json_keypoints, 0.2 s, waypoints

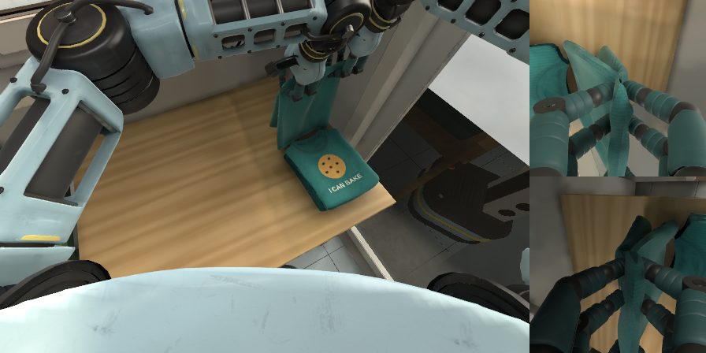R 621 -159 254, 35 26 -90, -78 -45 -44, 2, tips 18 3 128, 19 21 129, -19 20 131, -19 2 129. L 546 -51 246, 40 17 -90, 78 45 43, 1, tips 19 10 128, 19 -7 126, -19 -9 127, -19 12 129. Base. Camera 119 0 580, 47 2 -88, 3 -100 0
{"right": {"points": [578.2, -190.5, 361.5, 629.1, -154.1, 258.6, 612.2, -164.0, 249.0], "thumb": [18.2, 3.1, 127.5], "index": [18.6, 21.0, 129.0], "middle": [-18.6, 19.6, 131.2], "ring": [-18.6, 1.8, 129.2]}, "left": {"points": [498.1, -72.0, 353.7, 554.1, -46.3, 250.2, 537.5, -55.9, 241.0], "thumb": [19.1, 10.3, 128.1], "index": [18.6, -7.2, 126.1], "middle": [-18.6, -8.6, 127.4], "ring": [-18.6, 11.6, 128.5]}, "base": [0.0, 0.0, 0.000]}

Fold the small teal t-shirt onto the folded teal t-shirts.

{"right": {"points": [564.7, -199.4, 355.4, 613.4, -163.7, 251.2, 597.7, -172.8, 242.7], "thumb": [18.2, 27.0, 108.1], "index": [18.6, -18.2, 104.7], "middle": [-18.6, -26.6, 97.8], "ring": [-18.6, 39.5, 90.7]}, "left": {"points": [483.5, -80.2, 347.4, 538.5, -55.2, 243.2, 522.8, -64.3, 234.7], "thumb": [18.6, -15.0, 112.4], "index": [18.6, 25.0, 102.0], "middle": [-18.6, 26.3, 100.1], "ring": [-18.6, -26.2, 99.7]}, "base": [-0.1, 0.0, 0.000]}
